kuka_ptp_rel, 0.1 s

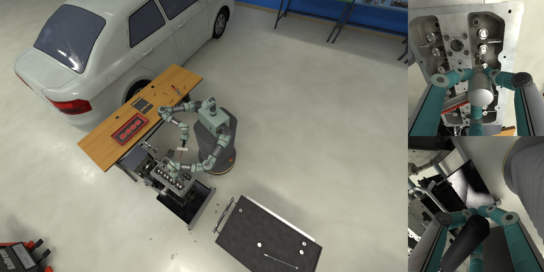R joints 105 26 -103 140 113 -99 10, 355 -93 928, 22 -2 -98, -68 71 -17, 3, tips 0 -5 145, 9 6 147, -9 8 147. L joints 94 25 -80 69 121 -120 -53, 644 194 994, 17 5 -98, 72 68 16, 15, tips 0 21 146, 12 -5 145, -12 -6 145. Torso joints 319. Base. Camera 616 779 2515, -25 -43 -87, -78 62 -9

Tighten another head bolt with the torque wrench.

R: PTP_REL {A1 -0.74, A2 2.56, A3 0.77, A4 -0.81, A5 -0.42, A6 -0.39, A7 -5.25}
R: GRIP(0.9)
R: SET_thumb({thumb_x 0.0, thumb_y -1.7, thumb_z 1.2})
L: PTP_REL {A1 -0.04, A2 0.13, A3 -0.16, A4 0.41, A5 -0.50, A6 0.63, A7 1.49}
L: GRIP(25.8)
